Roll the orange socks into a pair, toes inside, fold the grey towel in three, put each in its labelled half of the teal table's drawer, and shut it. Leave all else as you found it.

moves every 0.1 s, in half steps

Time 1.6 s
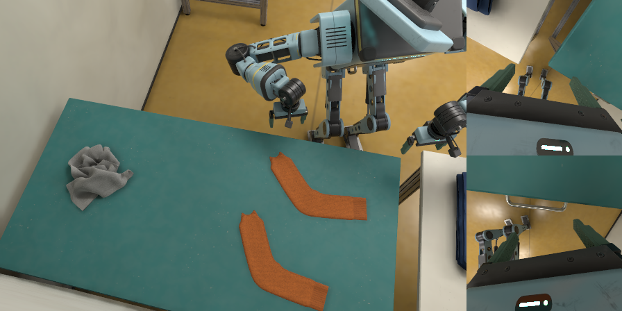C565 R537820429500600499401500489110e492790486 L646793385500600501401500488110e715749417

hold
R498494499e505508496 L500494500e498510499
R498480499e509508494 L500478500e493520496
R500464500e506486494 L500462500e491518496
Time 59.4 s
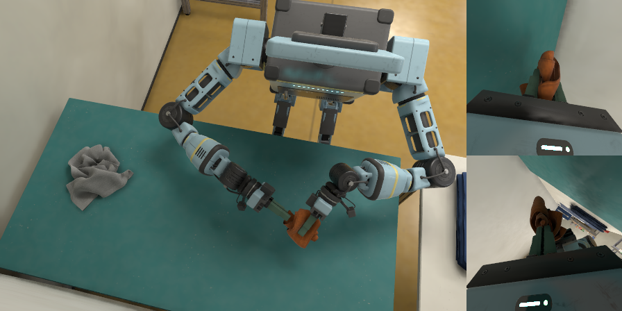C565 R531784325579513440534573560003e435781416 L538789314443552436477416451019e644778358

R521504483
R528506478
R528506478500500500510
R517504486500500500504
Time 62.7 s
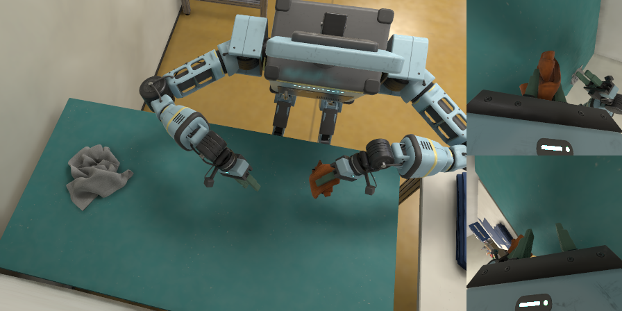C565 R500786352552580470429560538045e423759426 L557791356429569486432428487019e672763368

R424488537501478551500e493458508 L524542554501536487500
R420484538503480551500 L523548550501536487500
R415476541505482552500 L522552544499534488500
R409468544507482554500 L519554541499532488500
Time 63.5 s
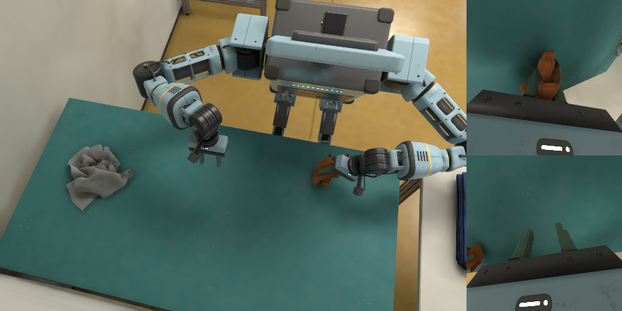C565 R468775367497598483402500521045e420745431 L565812372439578513423438516020e675767372

L503528503499502494506
R500502498500500500500 L500508500499500494521
L500500500499500494500
L500500500499500494540
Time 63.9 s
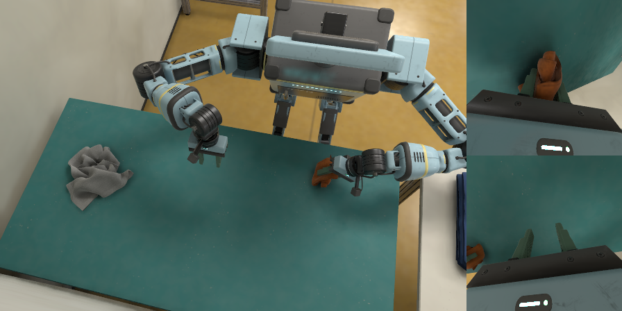C565 R468775367496598483402500521045e420745431 L565815372442581513421441517030e673769371

L500500500499500494540
R502500500 L502496500498500492538
L510474498496500482500
L522450495494500473500
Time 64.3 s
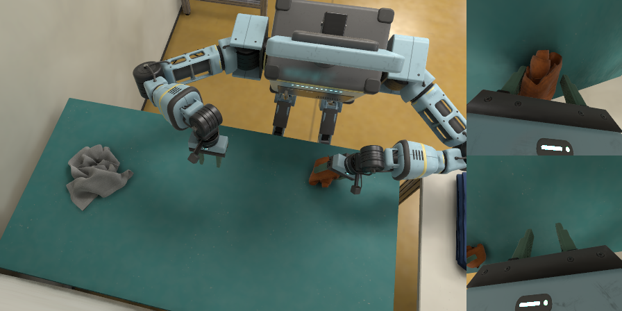C565 R468775367496598483402500521045e420745430 L566811372451586511416449518069e671767368

L525436495494500471500e473440467
Re498496502 L527436494494500471500
L527436494493500469500
L523440495494500471500
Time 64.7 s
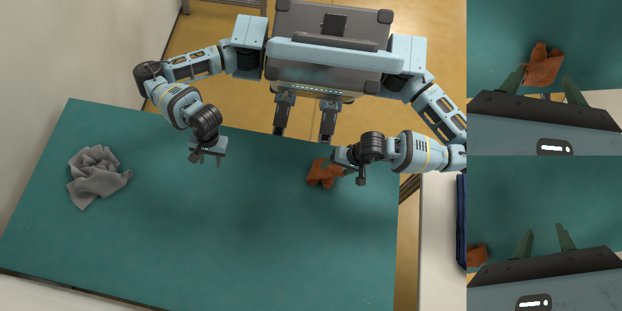C565 R468775367496598483402500521045e420744431 L572797370471595506407470520075e665754362

L514462497496500480500
hold
L502500500
hold
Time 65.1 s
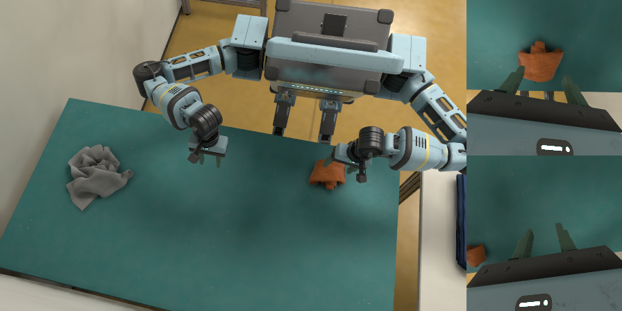C565 R468775367496598483402500521045e420744431 L573794370477597505405476520075e662750360

L500500500
hold
hold
hold
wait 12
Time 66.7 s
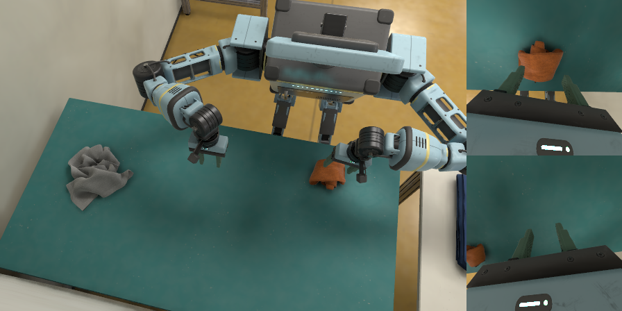C565 R468775367497598483402500521045e420744431 L573794370476597505405476520075e662750360

B500498500
B500495500
B500491500
B500487500
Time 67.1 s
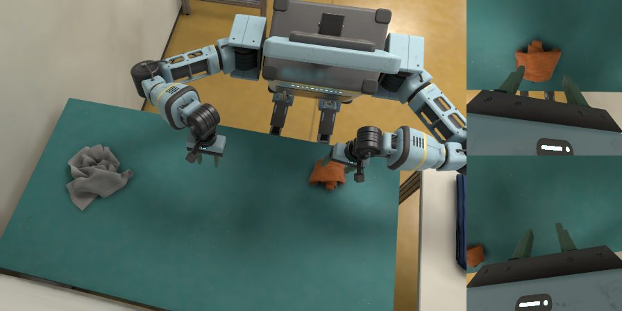C565 R466775368496598483402500521045e418744431 L571794371476597505405476520075e660750360

B500484500
B500480500
B500477500
B500474500
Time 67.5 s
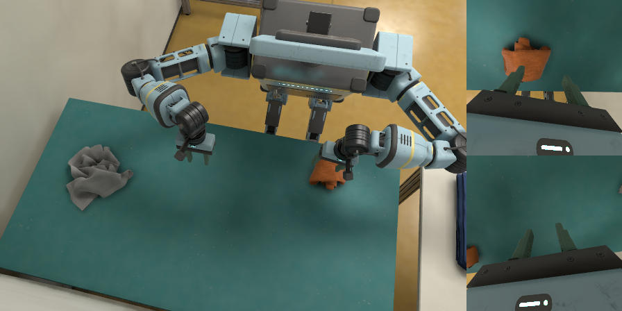C565 R457775369496598483402500521045e410744433 L562794372476597505405476520075e652750362

B500471500
B501469500
B501467500
B500465500
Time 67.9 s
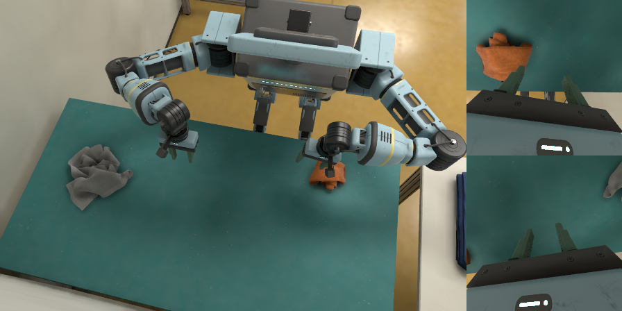C565 R446775372496598483402500521045e397744435 L551794375476597505405476520075e640750364

B500463501
B500462501
B500461500
B500461500
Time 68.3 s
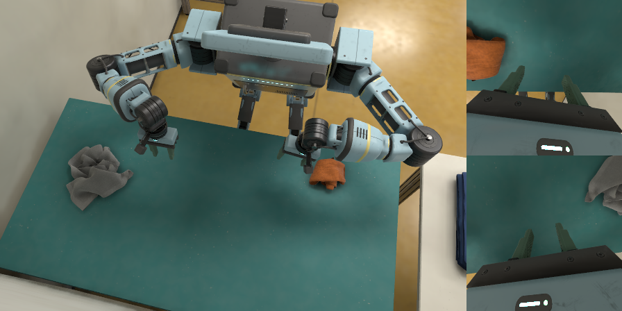C565 R428775375497598483402500521045e382744438 L533794379476597505405476520075e624750368

B501461500
B501461500
B500462500
B500463500
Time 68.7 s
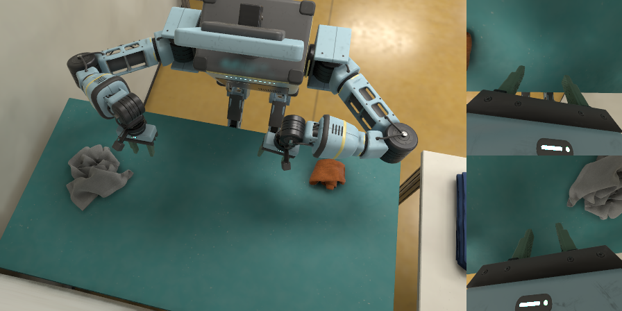C565 R413775378497598483402500521045e365744442 L518794381476597505405476520075e607750371

B500464500
B501466500
B501468500
B500470500
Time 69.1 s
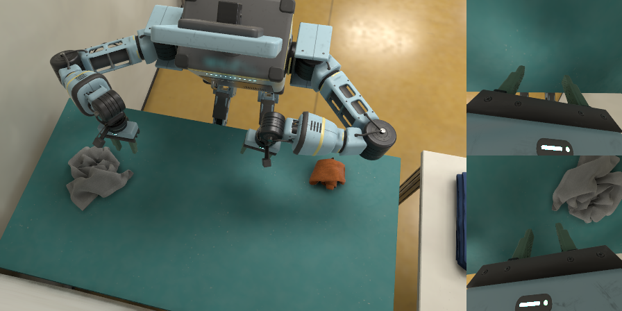C565 R397775381497598483402500521045e351744444 L502794384476597505405476520075e593750374

B500473500
B500476500
B500479500
B500483501
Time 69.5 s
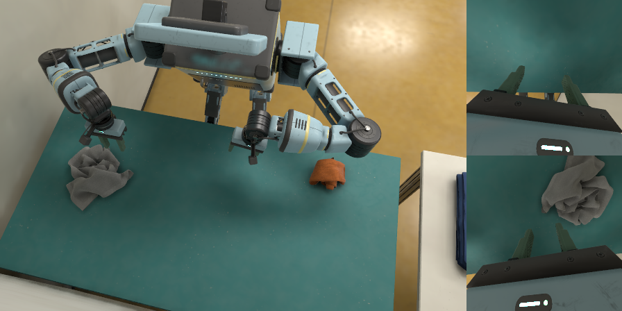C565 R387775383497598483402500521045e340744447 L492794387476597505405476520075e582750376

B500486500
B500490500
B500494500
hold
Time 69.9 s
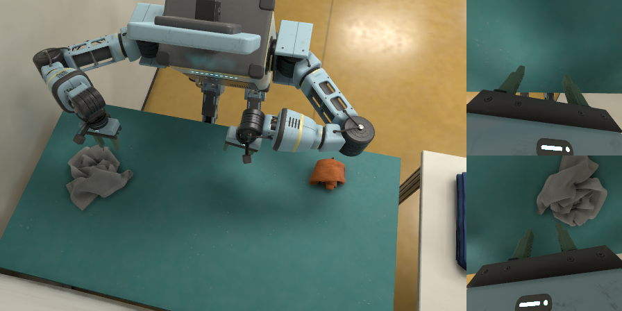C565 R384775384497598483402500521045e336744448 L489794387476597505405476520075e578750377

hold
hold
hold
hold
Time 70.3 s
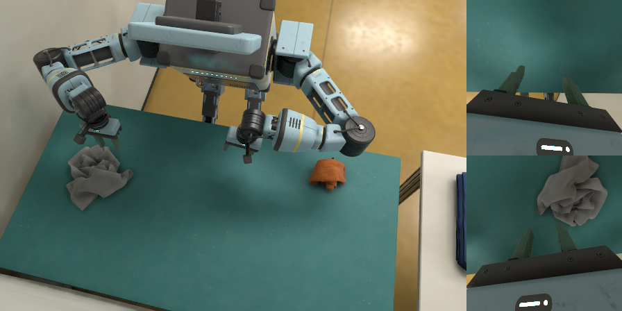C565 R384775384497598483402500521045e336744447 L489794387476597505405476520075e578750377

R476520474506480501496
R453540451512460499492
R440550439516452499500
R440550439515452501496
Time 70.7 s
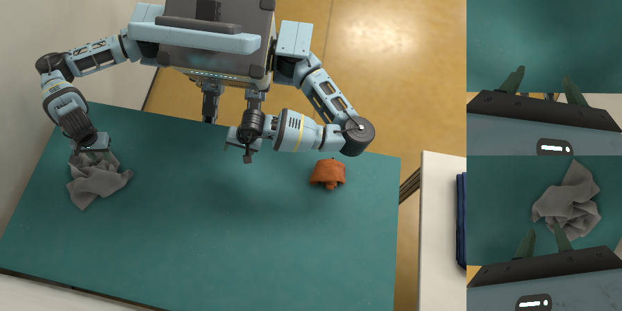C565 R374783374500600492400500493033e337748445 L489794387476597505405476520075e578750377

R443548441513450501500
R441548441511450502500
R440550439506452501500e519508463
R440550439502452502500
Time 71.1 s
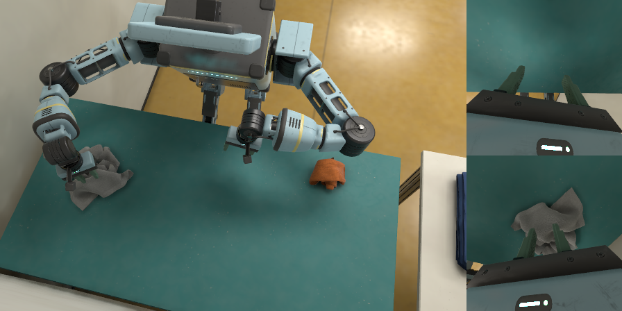C565 R363793363501600499407500462033e340751437 L489794387476597505405476520075e578750377

R440548439500450500500
R440550437500450500500
R440550437498450500500
R444546440496454501500
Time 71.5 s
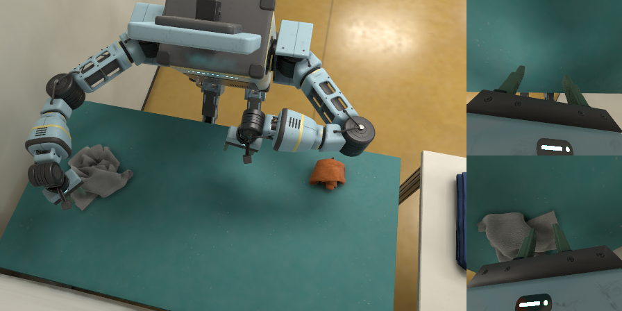C565 R349805349501600501430501428033e347753427 L489794387476597505405476520075e578750377

R464528463498470500500
R487510486498488502500
hold
hold
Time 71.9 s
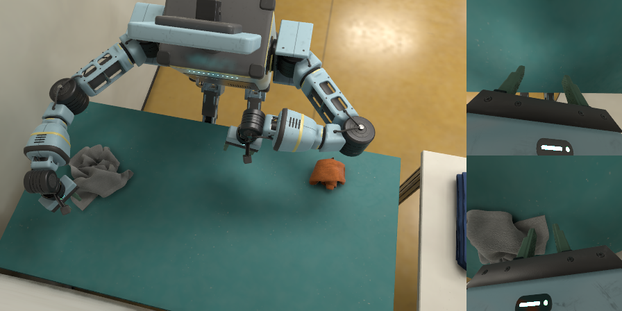C565 R346807346500600500437500422033e350754423 L489794387476597505405476520075e578750377

R500506500
R501542506
R502576510
R500572508
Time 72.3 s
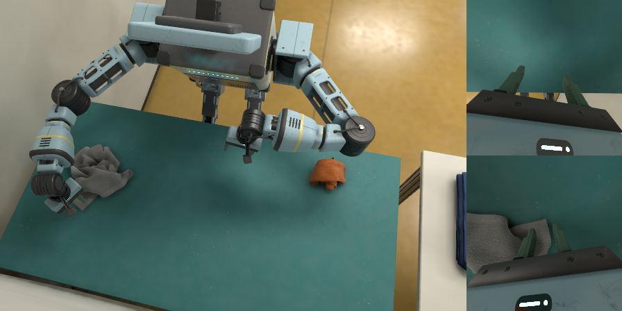C565 R346818347500600500437500422033e350758424 L489794387476597505405476520075e578750377

R498546502
R500522500
R502512502500500500492
R503510504
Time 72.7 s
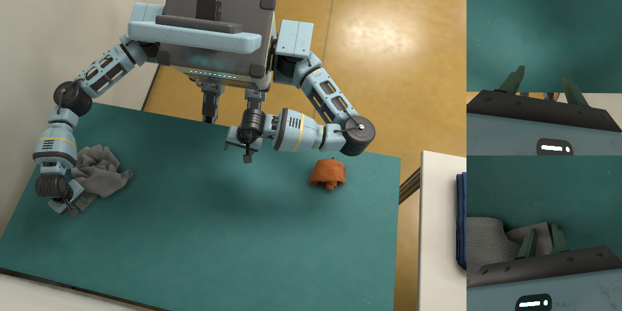C565 R346821347500600500437500422025e350761424 L489794388476597505405476520075e578750377

R505508505500500500487
R503508505
R503508505500500500491
R506508507
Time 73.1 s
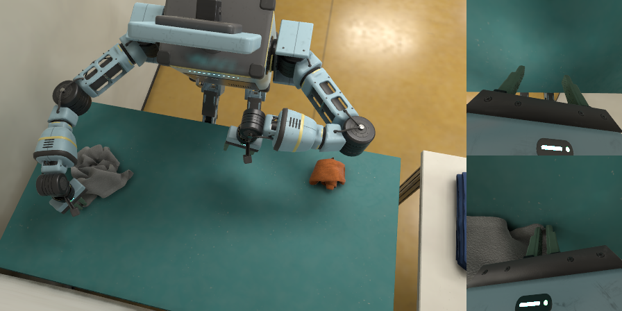C565 R347821348500600500437500422010e349761425 L489794387476597505405476520075e578750377

R506508507500502500495
R506506509500500500495
R504506507
hold
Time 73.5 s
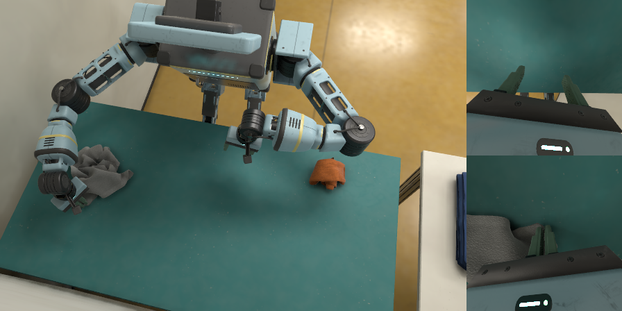C565 R348821349500600499437499422005e348761427 L489794387476597505405476520075e578750377

hold
R500508502502500500490
hold
hold
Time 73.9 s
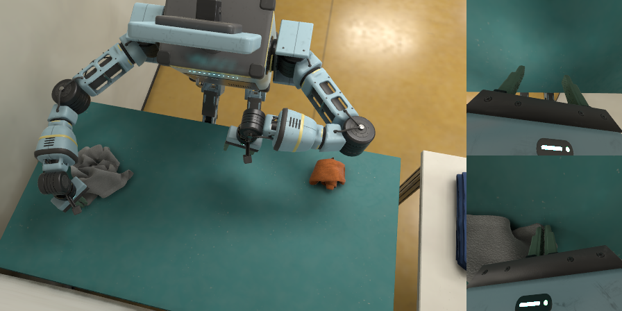C565 R348821349500600500437500422004e348761427 L489794387476597505405476520075e578750377

R515464501496500501500 L498482488489508506493
R527420502492498502500 L495464478479514515487
R533392501490498502500 L495456475475516518500
R535394501490498502500 L495458475475518518493
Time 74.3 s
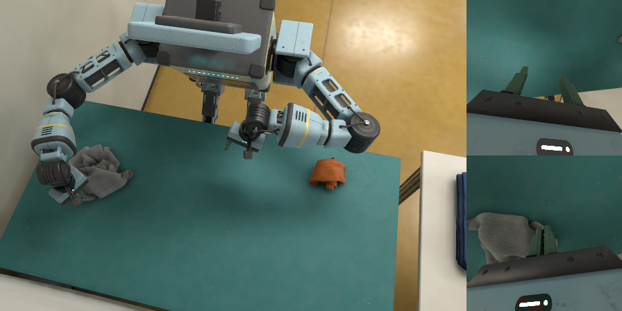C565 R354804350499600494438494422004e345757429 L488787383467594494410470533056e581748379

R535396499490498502500 L495458475475518518500
R533396499490496502500e496458501 L495458475473516516495
R537398500490496502500e500456498 L495458475475516516500
R541400500490498502500e504462497 L495458477477516515500
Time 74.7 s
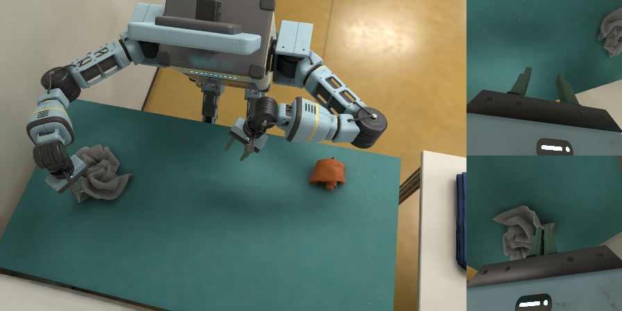C565 R360785349498599487440488421004e344748430 L487779378456588483418468548050e586747383

R549404498488496501500e507466492 L495460478477516517500
R553408497488496501500e509466492 L495464478479514515500
R557408498486496501500 L494464481479514515500
R561408497486496501500 L494462481479514515500
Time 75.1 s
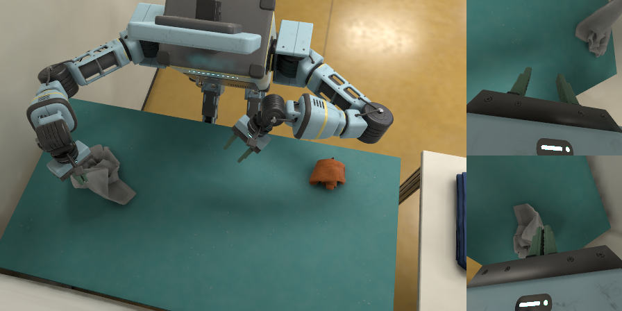C565 R373762349498597476442479421003e346741428 L486770373443578474429469563050e591746386

R563410497485496499500 L496464480481514514500
R565410497485496499500e520450488 L496464480481514514500
R563410497484496499500e521438492 L496464482481514514500
R563410499484496501500e526442488 L496464482480512512500
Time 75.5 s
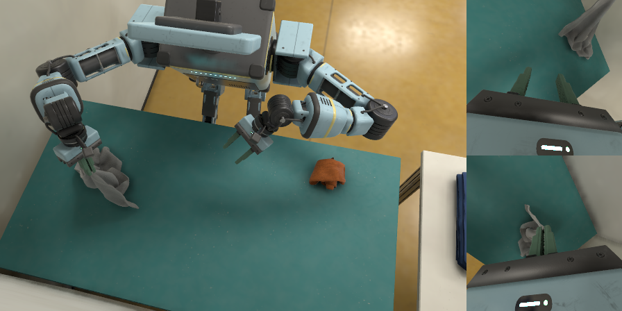C565 R387742348499594465444470423003e351730425 L485762369432567470439472575050e595747390

R563410499486494501500e531452483 L496464482481512514500
R563410497485494499500e533440491 L496464482479514515500
R563410497484496499500e534436495 L496464482479514515500
R563412499484496499500e539446490 L497466484480512512500
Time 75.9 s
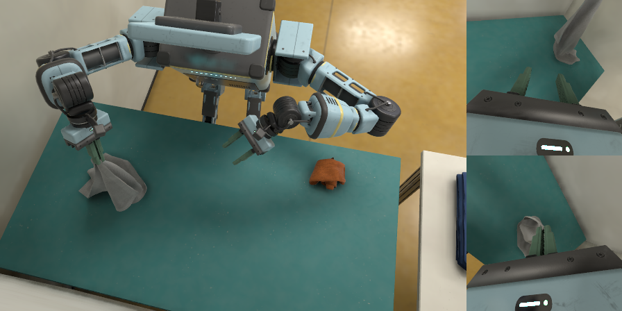C565 R399725348500590456446463424003e358718422 L484755366424556468449478583050e598748393

R565414499484496499500e542452487 L495466485482512512500
R565418497484496499500 L497466484482512512500
R565418497483496497500 L497468486482512512500
R565422497485494497500 L498470488484512512500
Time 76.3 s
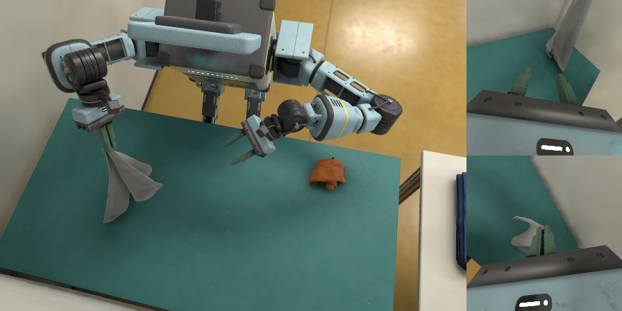C565 R413707347502584446448455427003e367708419 L483748363417545468458485590050e600749395

R567422496485494497500 L498468488484512512500
R567422496483496497500 L497470486484510512500
R563424499483496497500 L498472488484510512500
R559430500485496499500 L498474488486510511500
